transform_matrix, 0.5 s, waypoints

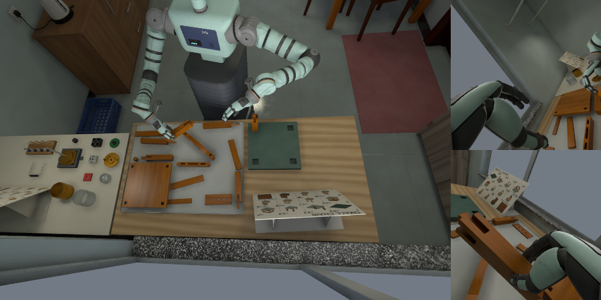R 530 -45 954, -17 37 -91, 75 65 13, 26, tips 13 20 104, 15 58 105, 4 58 105. L 452 267 1133, 37 -42 -83, -76 38 -53, 57, tips 12 -5 105, 18 -74 106, 3 -74 105. Base. Camera 909 510 2007, -32 -22 -92, -31 94 -12
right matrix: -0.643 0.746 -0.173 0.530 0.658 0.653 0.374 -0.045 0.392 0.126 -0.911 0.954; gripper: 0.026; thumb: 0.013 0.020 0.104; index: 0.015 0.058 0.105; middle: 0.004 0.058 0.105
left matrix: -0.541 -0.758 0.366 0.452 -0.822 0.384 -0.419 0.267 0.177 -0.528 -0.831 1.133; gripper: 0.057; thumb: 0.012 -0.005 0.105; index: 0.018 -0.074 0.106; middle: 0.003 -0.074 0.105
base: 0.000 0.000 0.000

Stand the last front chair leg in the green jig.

right matrix: -0.759 0.516 -0.396 0.483 0.260 0.799 0.543 0.054 0.596 0.309 -0.741 1.015; gripper: 0.011; thumb: 0.016 0.051 0.091; index: 0.016 0.037 0.097; middle: 0.003 0.050 0.101
left matrix: -0.853 -0.506 0.129 0.415 -0.439 0.562 -0.701 0.168 0.282 -0.655 -0.701 1.113; thumb: 0.012 -0.004 0.105
